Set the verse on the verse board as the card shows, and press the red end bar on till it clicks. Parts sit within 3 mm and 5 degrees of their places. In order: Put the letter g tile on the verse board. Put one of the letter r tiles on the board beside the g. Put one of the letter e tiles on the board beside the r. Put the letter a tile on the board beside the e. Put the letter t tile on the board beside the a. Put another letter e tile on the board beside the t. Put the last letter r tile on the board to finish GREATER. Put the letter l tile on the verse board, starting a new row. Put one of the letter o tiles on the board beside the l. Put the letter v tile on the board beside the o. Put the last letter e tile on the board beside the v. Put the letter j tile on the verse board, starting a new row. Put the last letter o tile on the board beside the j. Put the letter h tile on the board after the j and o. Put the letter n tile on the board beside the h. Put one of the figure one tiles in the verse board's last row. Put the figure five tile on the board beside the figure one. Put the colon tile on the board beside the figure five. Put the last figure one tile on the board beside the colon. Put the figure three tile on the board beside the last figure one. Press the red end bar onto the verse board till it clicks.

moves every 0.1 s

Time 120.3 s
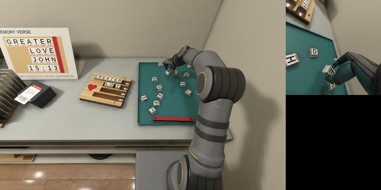C552 R534638400515598511440500580012t513522604i512555605m506537554e544561304 E500553

R425500471497475503500
R424499471498475503500
R425499471497475502500
R425500471497475502500
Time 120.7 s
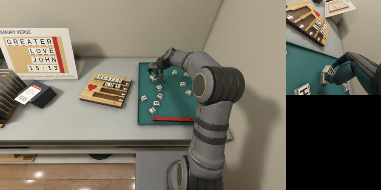C552 R513639392510599511423500564012t513522604i512555605m506537553e541559302 E500553

R425499471497475502500
R428500472497476502500
R431500473497478502500
R440503477498480502500
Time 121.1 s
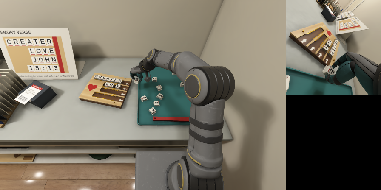C552 R490639383505599510409501541012t513522604i512555605m506537553e536560303 E500553

R451505482498484501500
R466509489499489501500
R477510495499493501500
R487509499
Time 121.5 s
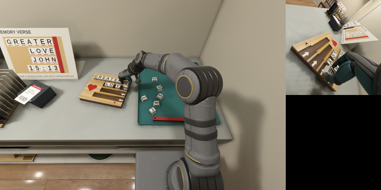C552 R474641377503600509403500524012t513522604i512555605m506537553e533563306 E500553

R494506501
hold
hold
hold
